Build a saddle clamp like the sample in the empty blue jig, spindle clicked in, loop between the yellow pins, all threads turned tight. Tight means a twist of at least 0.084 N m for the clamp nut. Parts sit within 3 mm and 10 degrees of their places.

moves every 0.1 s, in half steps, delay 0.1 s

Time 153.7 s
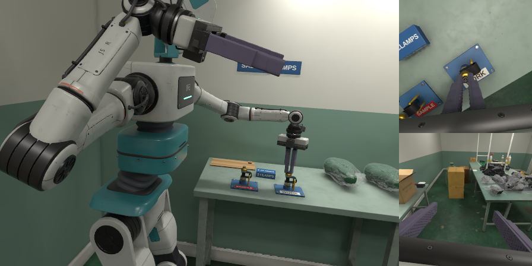C513 R535497370593529479475511404128e441536348 L611615559500600500579500439012e539549582

L500502500500536500500
L500502500500530500500
hold
hold
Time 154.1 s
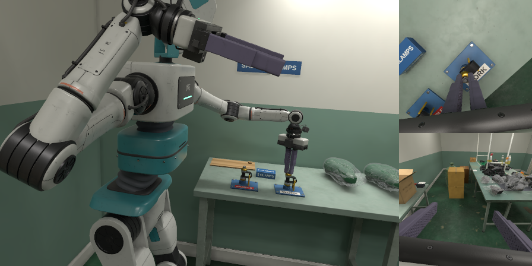C513 R535497370593529479475511404128e441536348 L611615559500600500564500423013e539549582

hold
L500502500500502500515
hold
hold
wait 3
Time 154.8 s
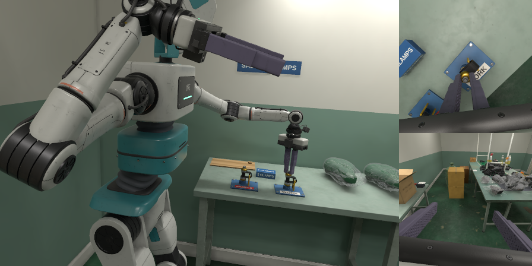C513 R535497370593529479475511404128e441536348 L611616559500600500564500423028e539549582

L500486500
L502464501501500498500
L505440503508500491514
L508424506515500481500
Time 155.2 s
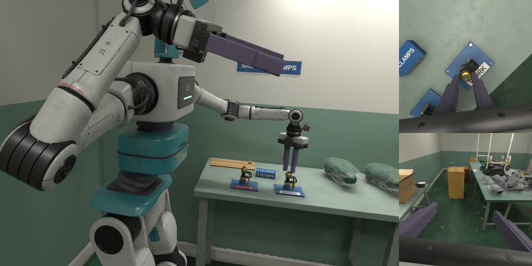C513 R535497370593529479475511404128e441536348 L611610559502600501564500423038e539547584

L509418508521500476514
L509416508523500472500
L507422504522500474510
L502432501520500477500
